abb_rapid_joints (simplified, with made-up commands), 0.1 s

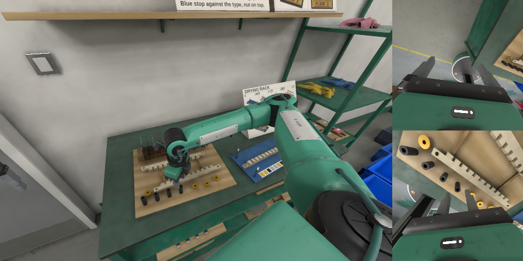R joints 86 47 -98 124 -99 83 41, 457 -172 95, 0 0 -100, 60 -80 0, 37. L joints 98 55 -86 107 98 -98 53, 554 290 263, 0 0 -100, 0 -100 0, 110. Torso joints 620. Base. Head -32 38. Camera 130 -43 623, 67 -41 -62, -53 -85 0
T_ROB_R: MoveAbsJ [85.6,46.7,-97.7,124.0,-98.8,82.6,41.4], v10, fine, tool0;
T_ROB_R: g_MoveTo 36.6;
T_ROB_L: MoveAbsJ [98.3,55.2,-86.4,107.3,97.6,-98.4,52.8], v10, fine, tool0;
T_ROB_L: g_MoveTo 110.0;
Set_torso [620.2];
Set_base [0.0,0.0,0.0];
Set_head [-31.8,38.2];

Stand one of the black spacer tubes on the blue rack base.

T_ROB_R: MoveAbsJ [84.7,46.5,-98.1,123.7,-100.0,81.8,41.4], v80, fine, tool0;
T_ROB_L: MoveAbsJ [98.3,55.3,-86.4,107.3,97.6,-98.3,52.8], v20, fine, tool0;
